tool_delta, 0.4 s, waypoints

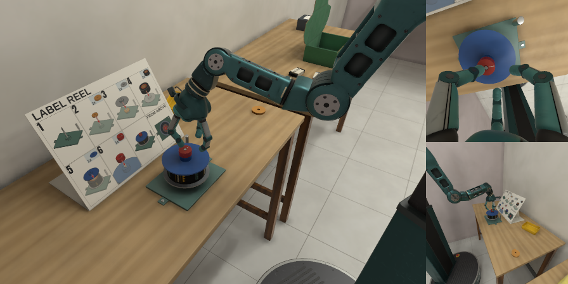R -50 541 691, 1 100 0, 98 -1 20, 53, tips 0 -35 153, 30 18 152, -30 17 152. Base. Camera 687, 0 62 79, 100 -1 0

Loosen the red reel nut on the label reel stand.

R502474499501500497501t500500500i500501500m500500500 B500500500
